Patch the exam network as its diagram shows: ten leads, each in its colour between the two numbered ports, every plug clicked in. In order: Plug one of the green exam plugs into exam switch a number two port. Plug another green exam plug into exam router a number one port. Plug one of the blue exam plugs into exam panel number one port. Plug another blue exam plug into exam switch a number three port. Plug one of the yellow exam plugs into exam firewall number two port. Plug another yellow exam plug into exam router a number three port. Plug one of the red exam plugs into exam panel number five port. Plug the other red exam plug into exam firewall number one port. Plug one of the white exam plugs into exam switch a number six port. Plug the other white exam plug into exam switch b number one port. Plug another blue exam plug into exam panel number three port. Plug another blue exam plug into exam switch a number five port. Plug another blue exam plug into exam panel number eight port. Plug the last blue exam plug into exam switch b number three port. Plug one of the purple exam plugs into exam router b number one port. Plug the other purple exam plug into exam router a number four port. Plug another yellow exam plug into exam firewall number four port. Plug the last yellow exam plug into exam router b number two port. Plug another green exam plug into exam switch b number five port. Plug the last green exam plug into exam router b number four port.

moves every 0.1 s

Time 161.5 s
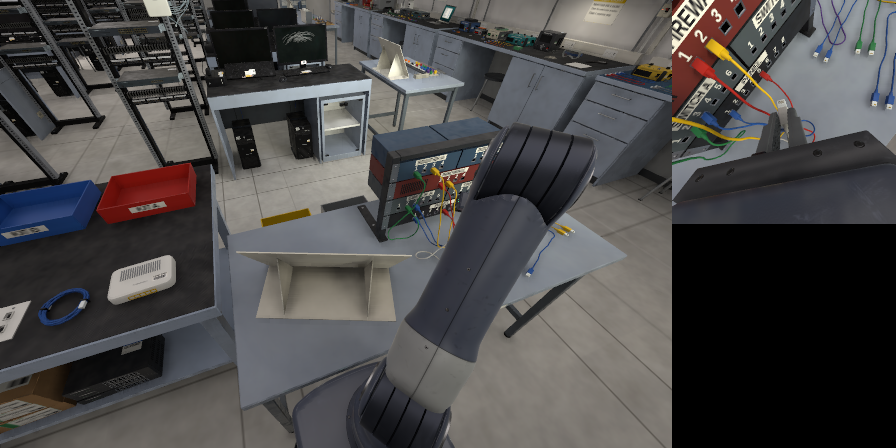C545 R598637400515582555596500473013e550539311 E480545

R496502514504483500500
R496503512505483499500
R496503510506483499500
R496503509506482499500
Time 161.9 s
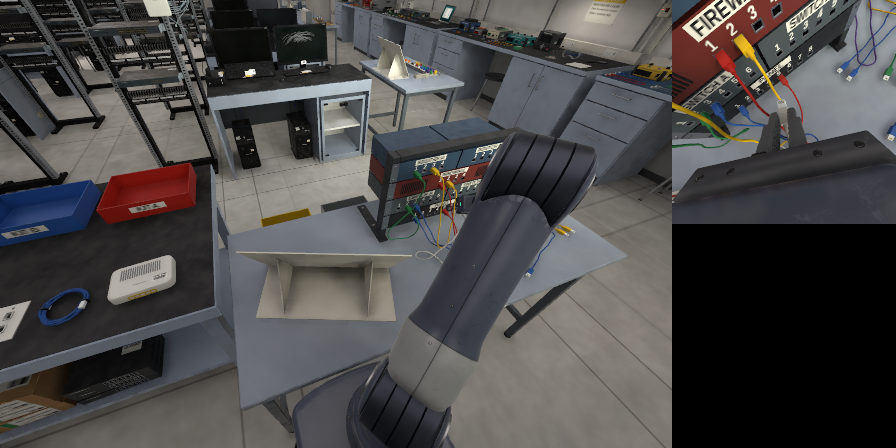C545 R597639405501578563600501498013e555542313 E480545

R496503509506482500500
R495503509507483501500
R496503509507484501500
R495504511506485500500
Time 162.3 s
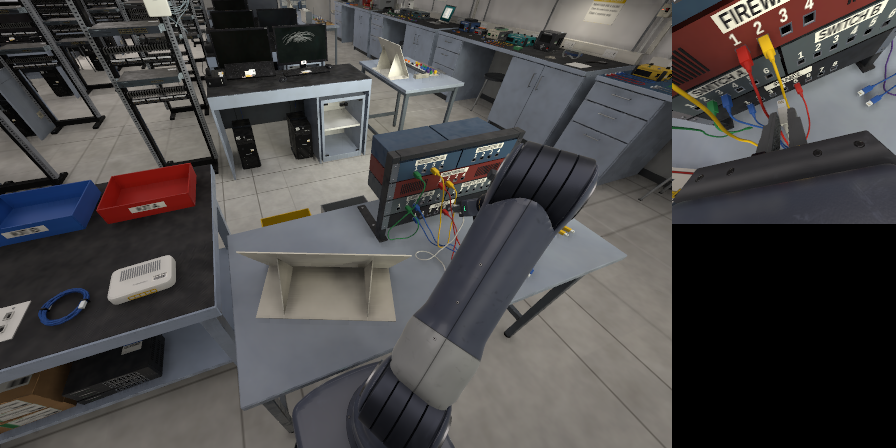C545 R595640410483571568597500523013e561548316 E480545

R494505513505488500500
R493508516503492501500
R492510518502495501500
R492510518501498500500
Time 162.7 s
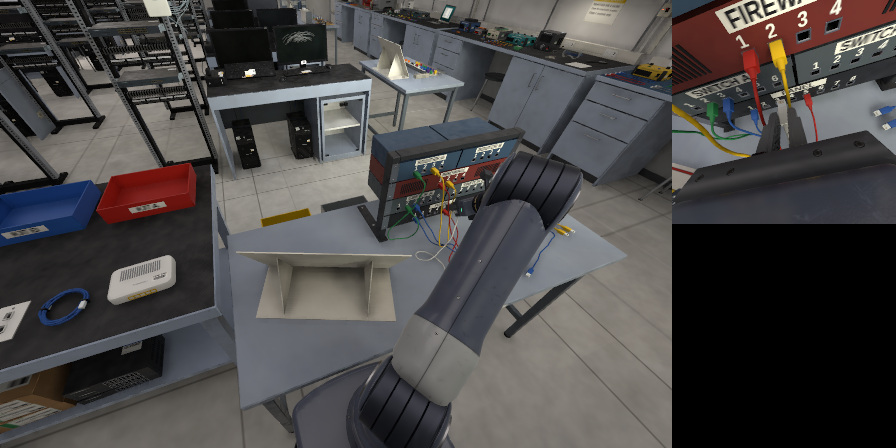C545 R592644417475568569594500534013e564554322 E480545

R493509517
R495507513
R496504508
R498501503
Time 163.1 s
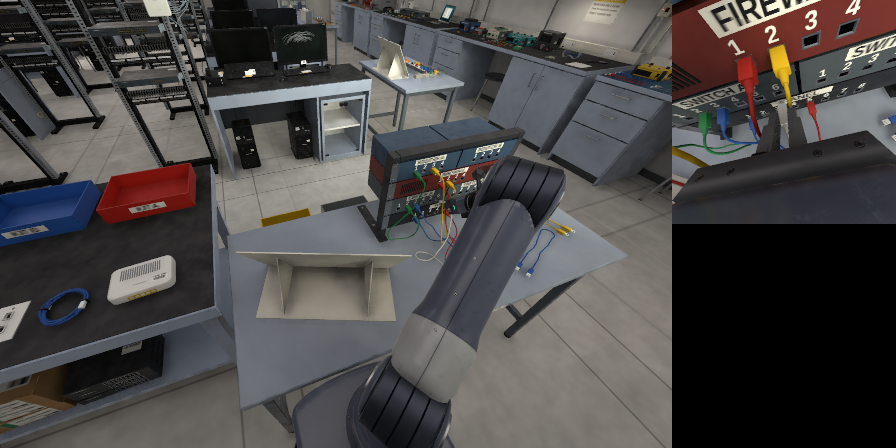C545 R590647422475568569594500534013e564558326 E480545

R499500500
hold
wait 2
R499499501
R498499503
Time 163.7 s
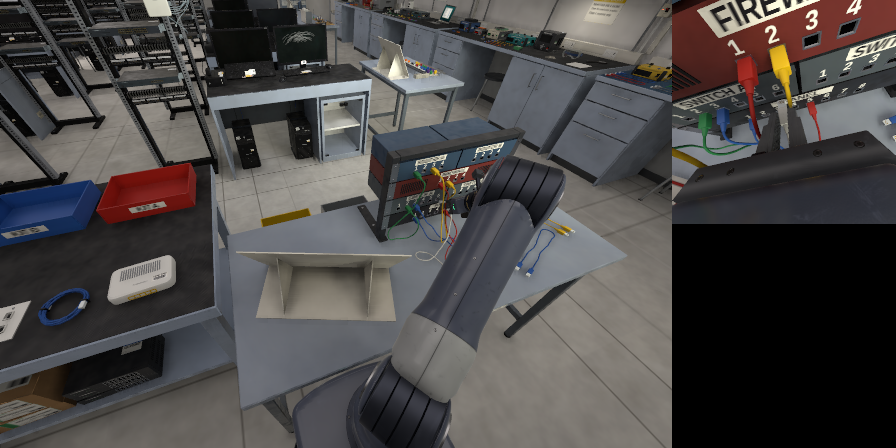C545 R590647422475568569594500534013e564558326 E480545

R497499504
R497499504
R497500504
R498500504
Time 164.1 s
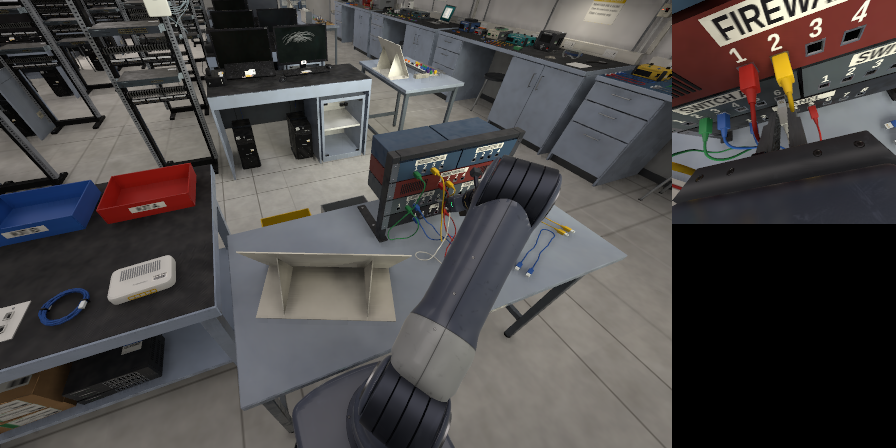C545 R589647424475568569594500534013e563559327 E480545

R498499504
R498499504
R497500504
R497499504
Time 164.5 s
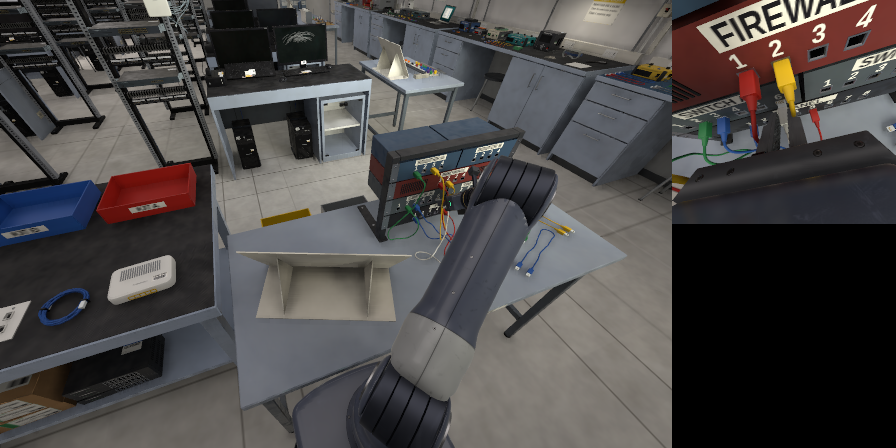C545 R588647426475568569594500534013e563559328 E480545

R497499505
R497499506
R497499506
R497499507
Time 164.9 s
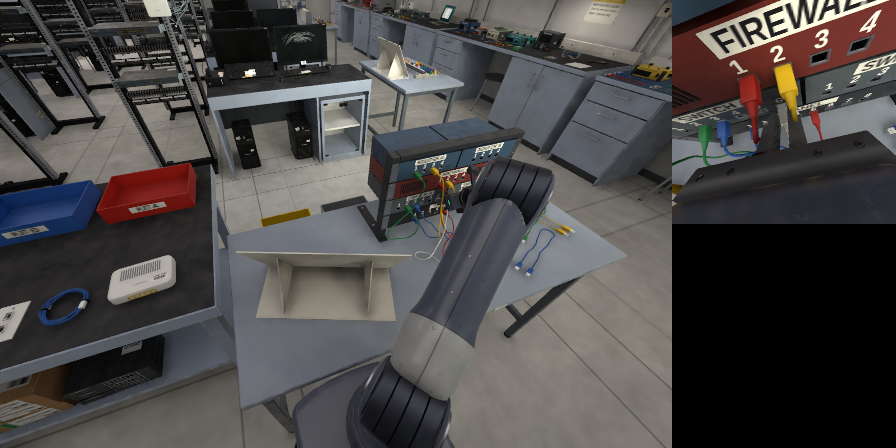C545 R588647427475569568594500534013e563560329 E480545

R496500508
R496500509
R496500510
R496500509
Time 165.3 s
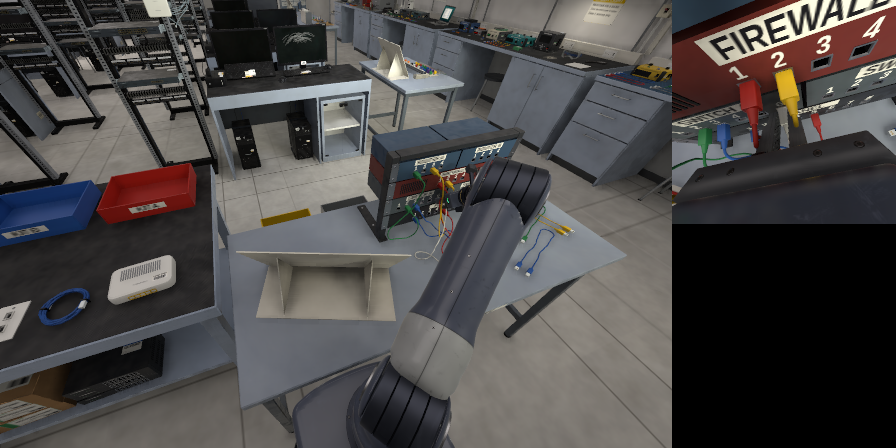C545 R587647429475569568594500534013e563561330 E480545

R499500500501500500500
hold
hold
hold
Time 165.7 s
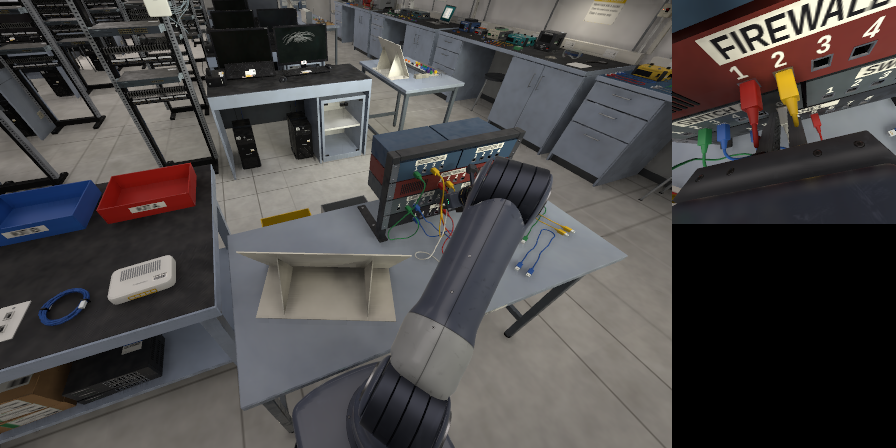C545 R588647428475569568594500534013e563560329 E480545

hold
hold
R499500499
R499500498
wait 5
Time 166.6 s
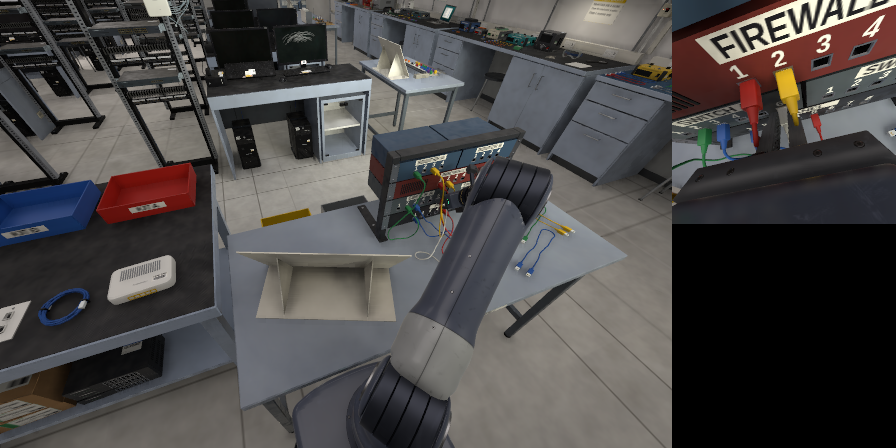C545 R588647428475568569594500534013e563560329 E480545

R500500498500499500514
R500500498500499500508
R500499498
R499499499
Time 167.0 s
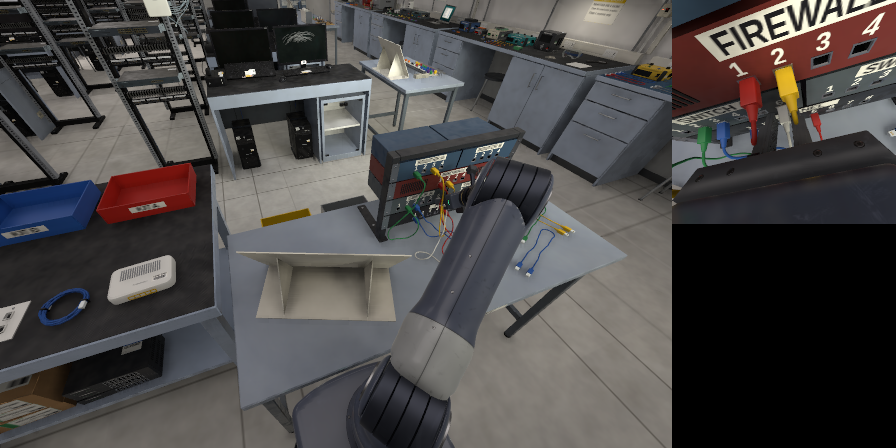C545 R588647428475568569594500535021e563560329 E480545

R500498498
R501496496
R502492491500500500505
R504488486
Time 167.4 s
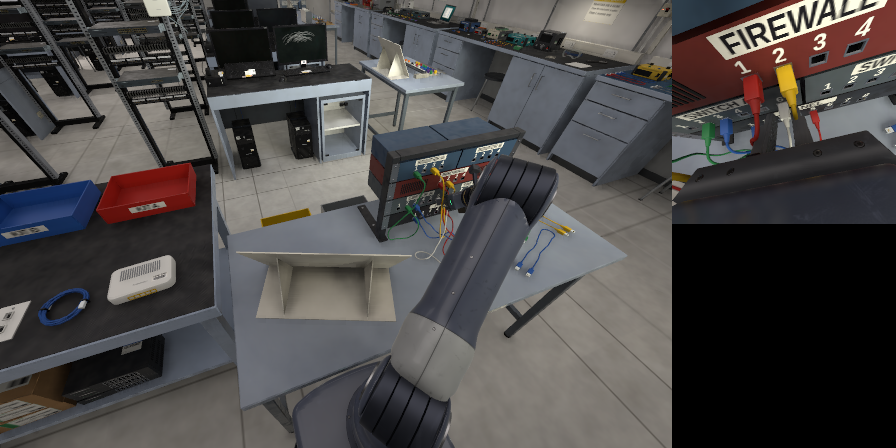C545 R589645425475568569594500535026e563559327 E480545

R506485481
R508484476
R510487471500499500500
R510491468500498500500
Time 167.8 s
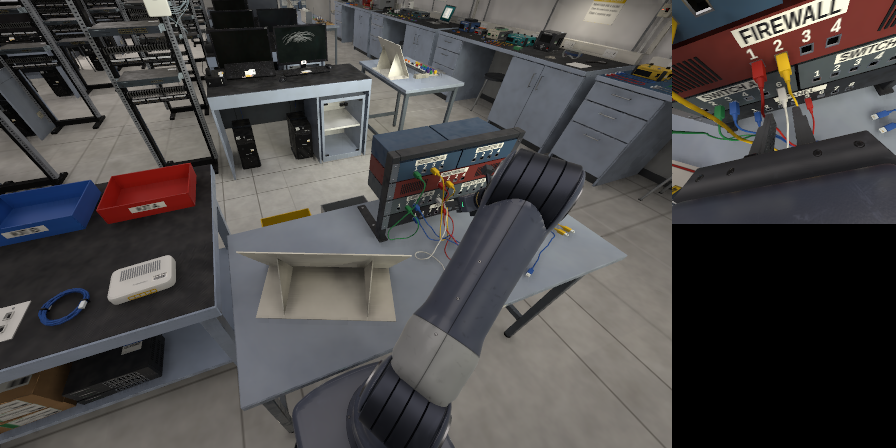C545 R593639414474568569593500535026e563552321 E480545

R509494471
R507497479500498501500
R504499488
hold
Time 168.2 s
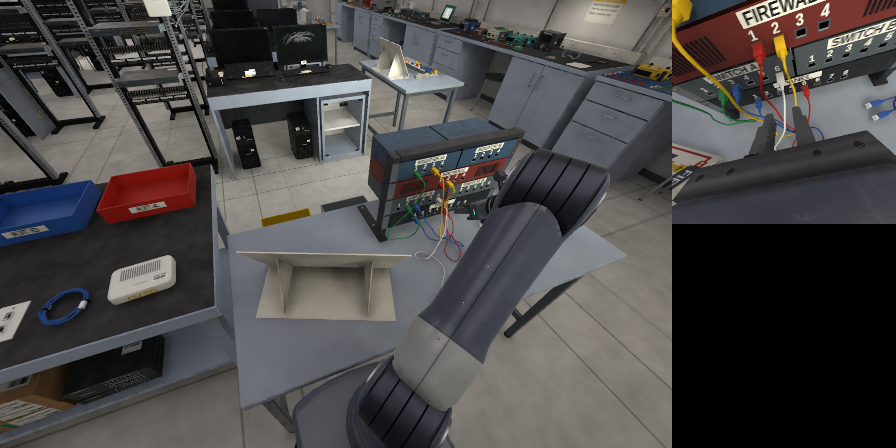C545 R595638407472568568593500537026e565550316 E480545

R499500499
hold
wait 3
B499497500
B499492500
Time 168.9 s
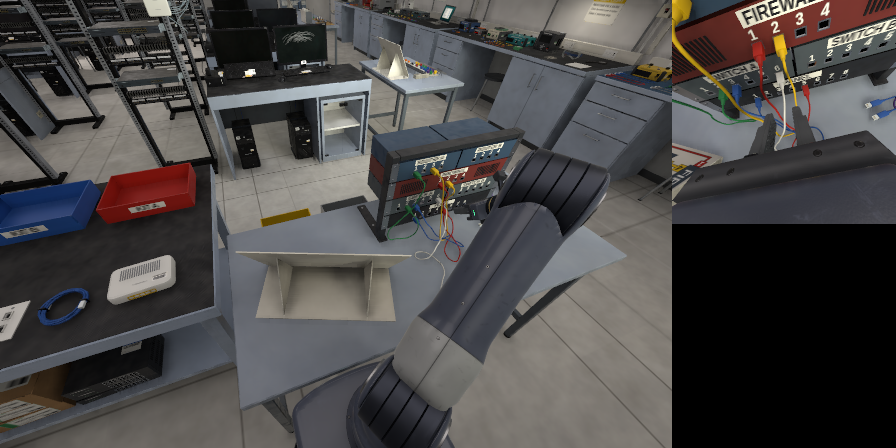C545 R595638407472568568593500537026e565550316 E480545

B498487500
B498482500
R500499499 B497476500
B496470500
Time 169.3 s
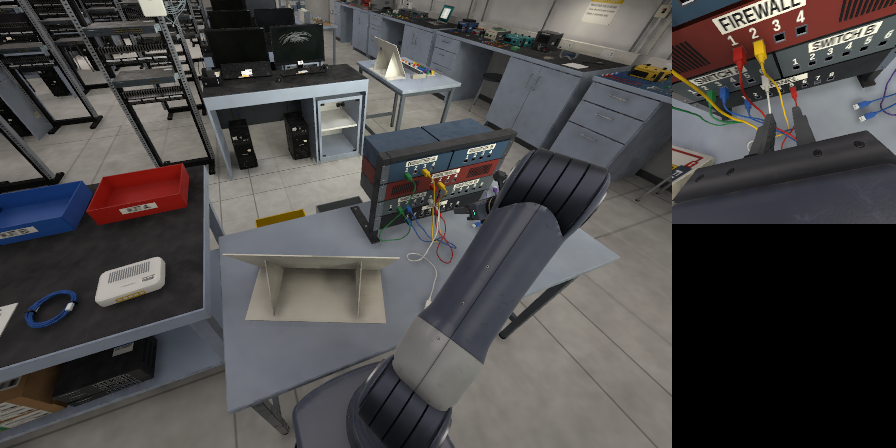C545 R595638407472568568593500537026e564550315 E480545

B495465500
B495462500
B495456500
B494452501
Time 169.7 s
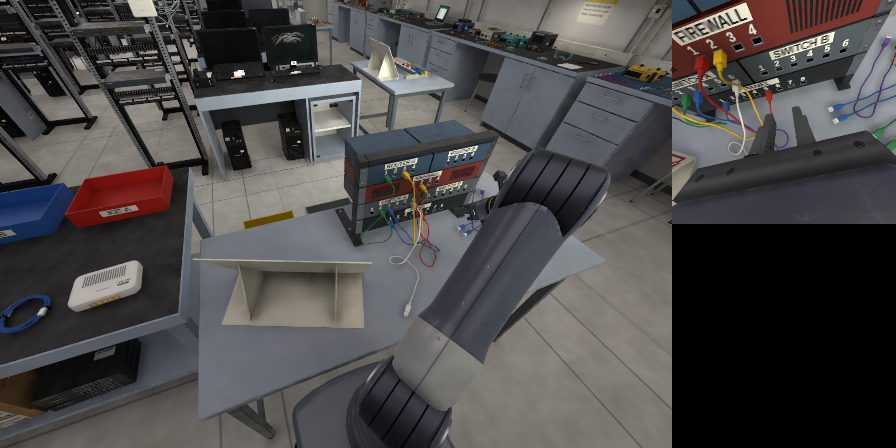C545 R596638407472568568593500537026e563550315 E480545

B493447501
B492445500
B492441500
B492438500
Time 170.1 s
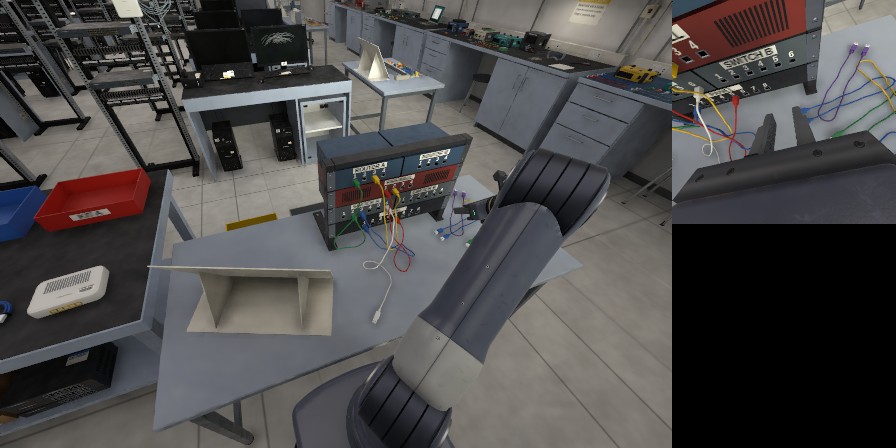C545 R595638407472568568593500537026e562550315 E480545

B492435500
B491432501
B491430501
B491428500
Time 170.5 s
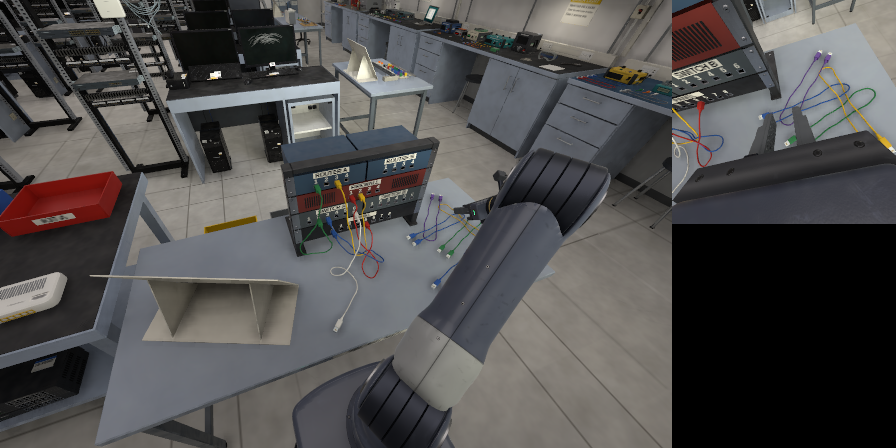C545 R595639407472568568593501537026e561550315 E480545

B491429500
B490426501
B490427500
B490426500
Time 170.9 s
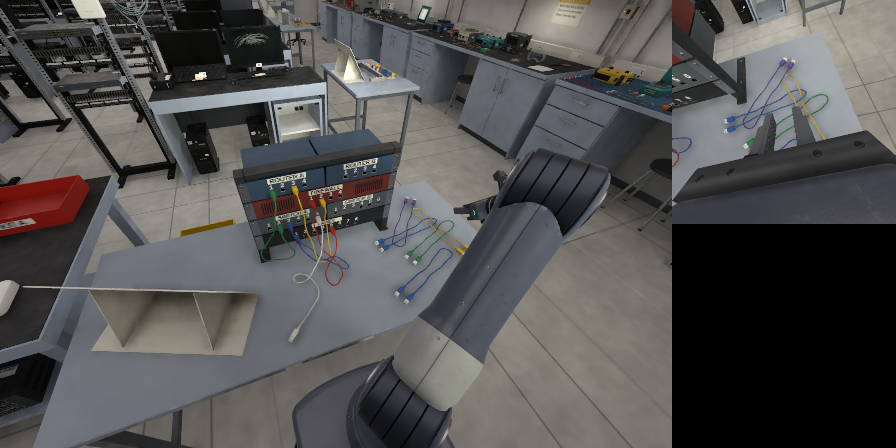C545 R595639407472568568593501537026e561550315 E480545

B491428500
B491427501
B491429501
B491430501
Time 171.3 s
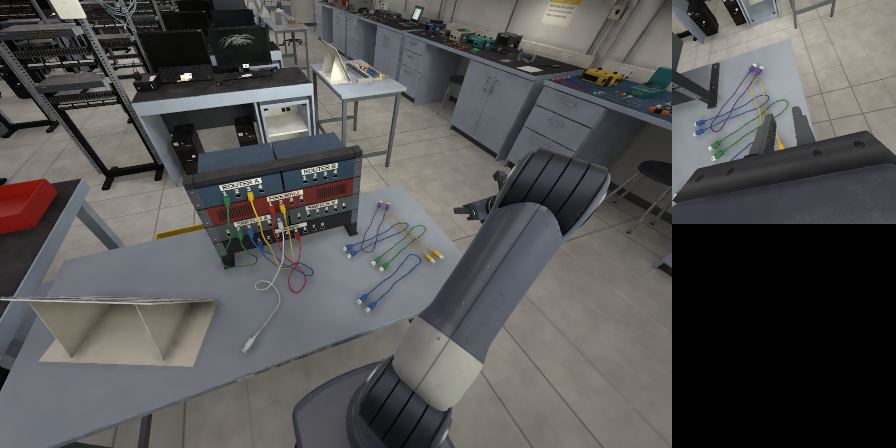C545 R595638407472568568593500538026e561550315 E480545

B491432500
B491436500
B492438500
B492442500
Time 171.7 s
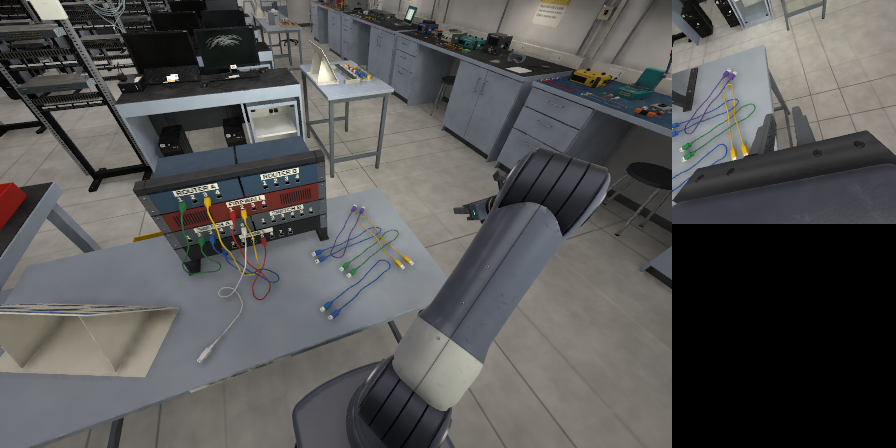C545 R595638407472568568593501538026e562550315 E480545

B493445500
B493450500
B494453501
B494457501
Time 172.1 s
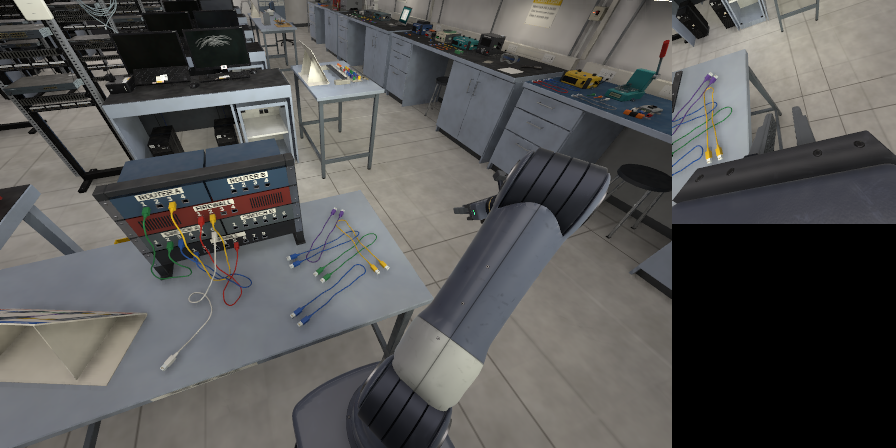C545 R595638407472568568593501538026e562550315 E480545

B495462500
B496466500
B497471500
B497478500
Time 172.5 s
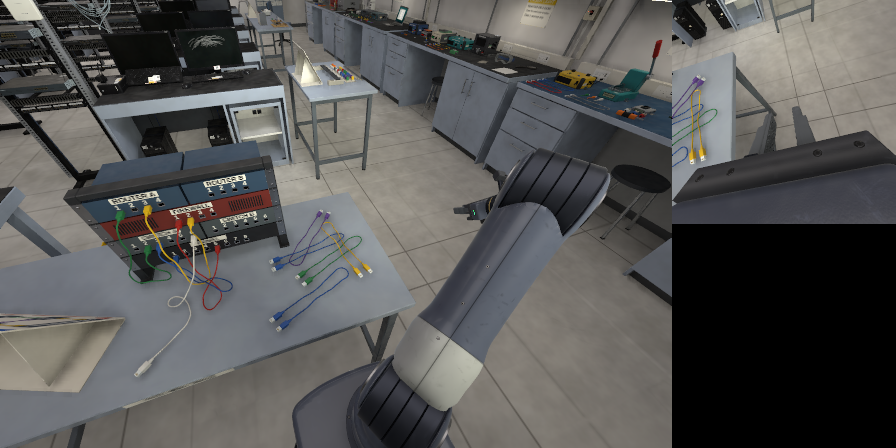C545 R595639407472568568593501538026e563550315 E480545

B497483500
B498488500
B499493500
hold
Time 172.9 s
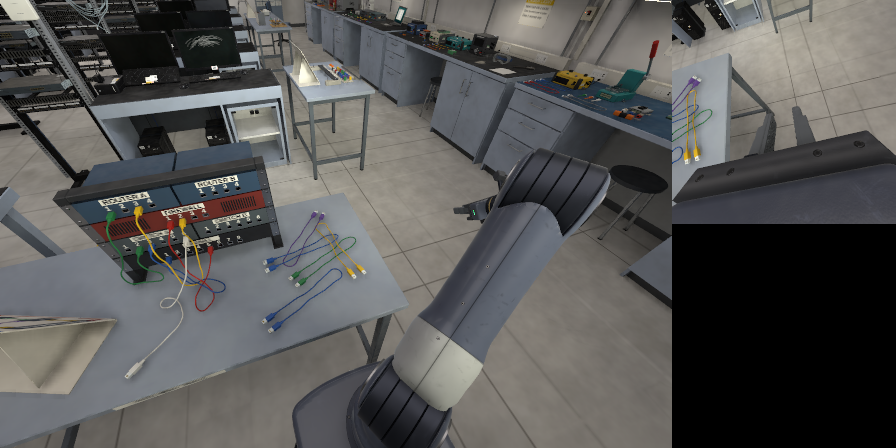C545 R595638407472568568593501538026e564550316 E480545

hold
hold
hold
R494500497500498500500
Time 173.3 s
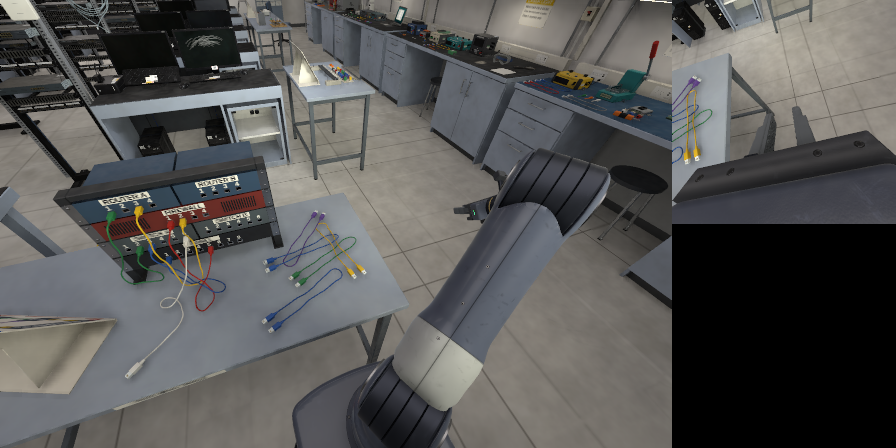C545 R595638407472568568593501538026e565550316 E480545

R485500494500496500500
R473501489500493500500
R463501484501490500500
R455502480501487500500
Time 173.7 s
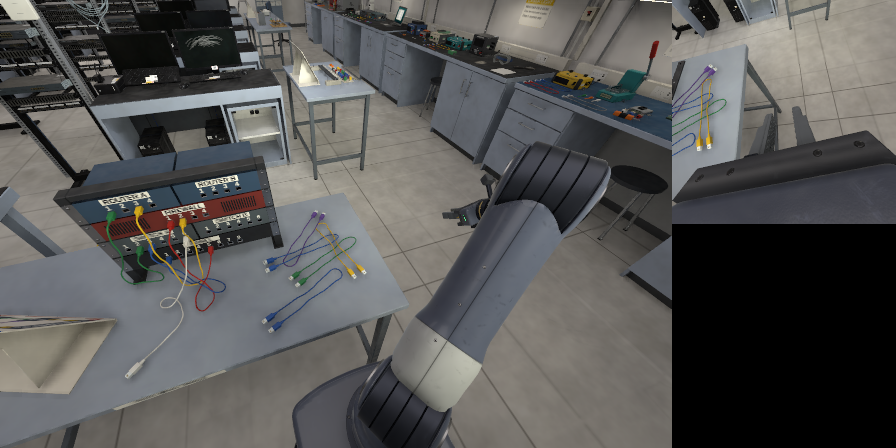C545 R582639401464567565587500549026e562547314 E480545

R450503478500485500500
R447504477500485500500
R447503476500485500500
R448503476500485501500
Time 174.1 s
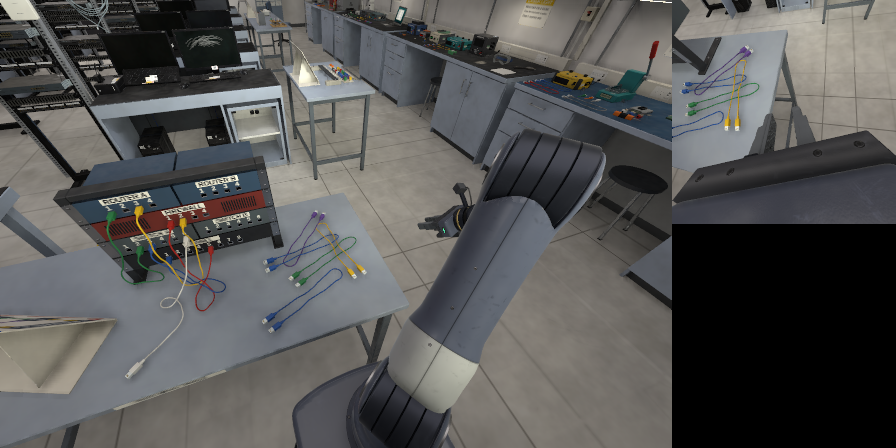C545 R560641391451567555574500567026e554541312 E480545

R448503477500484501500
R448504477500484500500
R448503476500485500500
R449503476500485501500
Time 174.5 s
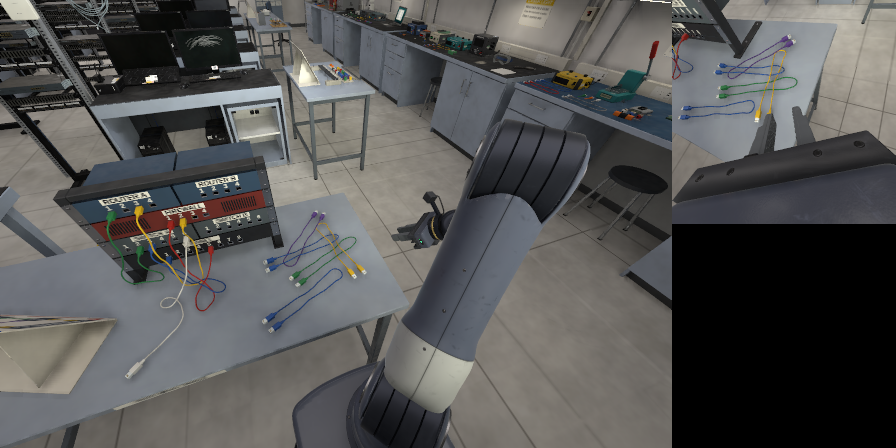C545 R538642381439567543558500582026e547538310 E480545

R449503476500485501500
R449504476500485500500
R449503476500485500500
R449503476500484501500
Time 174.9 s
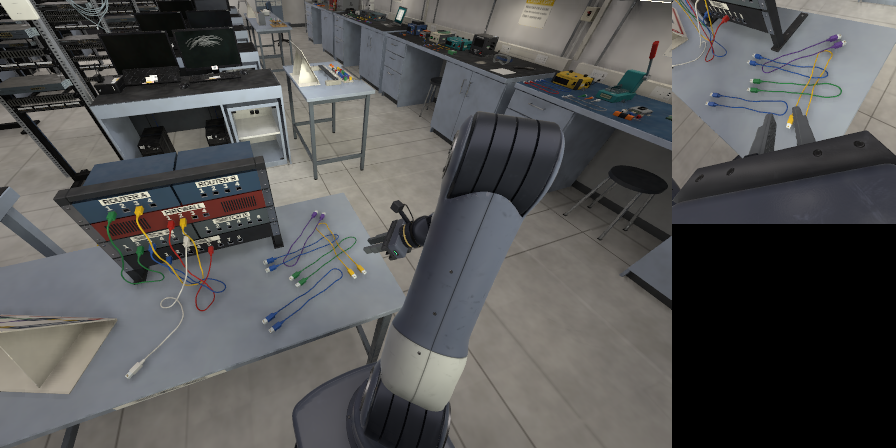C545 R515644371431567528538500593026e539535310 E480545

R450503477500485501500
R450504477500485501500
R449504476500485501500
R449504476500485500500
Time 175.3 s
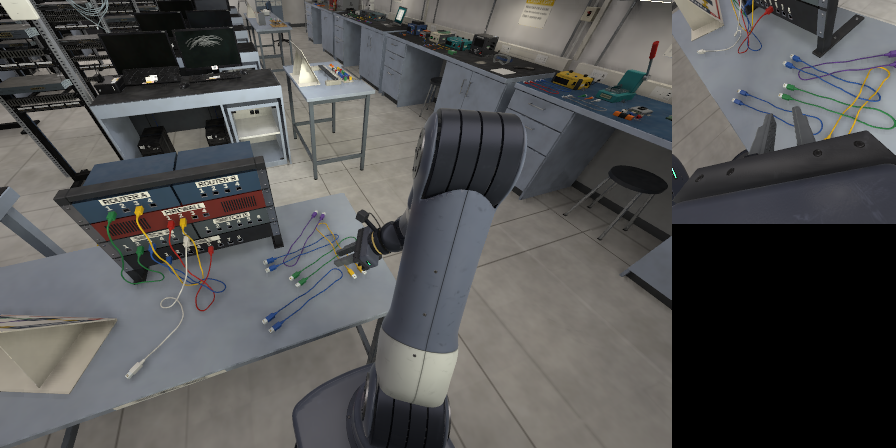C545 R493646360426566512516500599026e531534311 E480545

R451505477500485500500
R450506477500485500500
R450507479500486500500
R450508479500486500500
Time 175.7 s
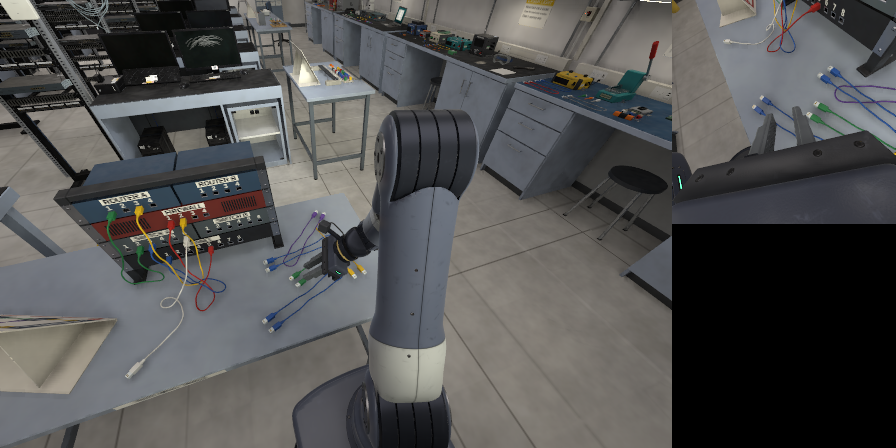C545 R471649350426567495493500600026e520535313 E480545

R451508479500486500500
R451507480500486500500
R451507480500485499500
R451507480501485499500
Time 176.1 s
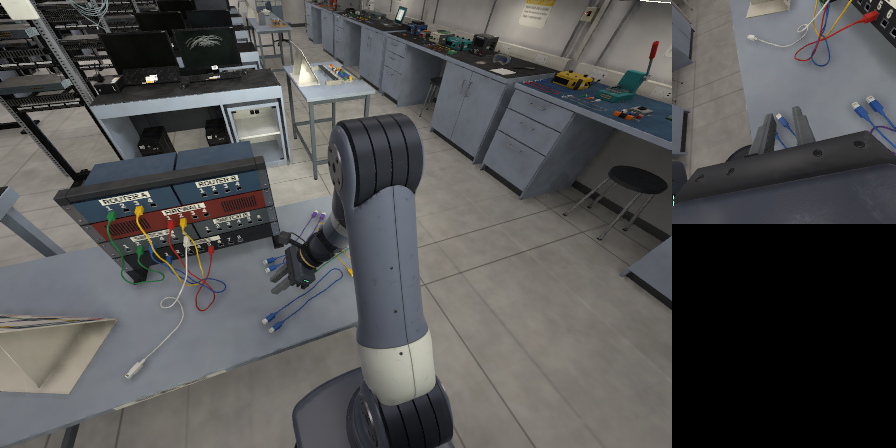C545 R450652341430568479471500596026e507538316 E480545

R450508479500486500500
R451508479500486500500
R451508480500486500500
R452507480500486500500
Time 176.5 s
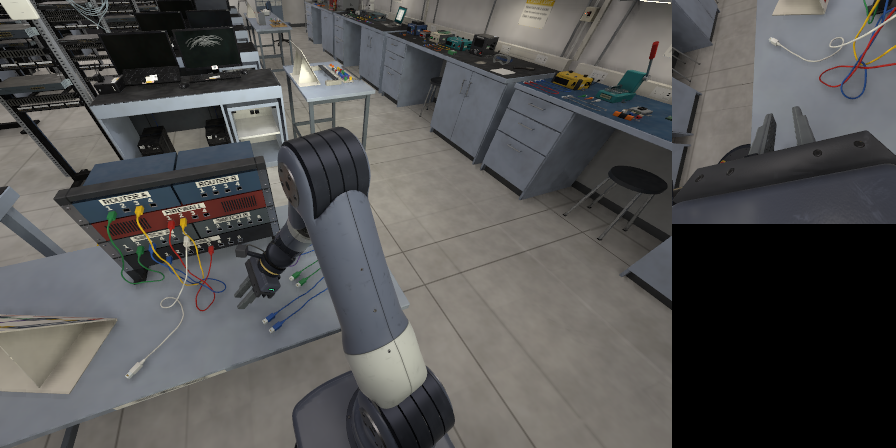C545 R428656332436568464451500587026e492543317 E480545

R452507480500486500500
R451507480501486500500
R452507480501486500500
R452507480500486500500
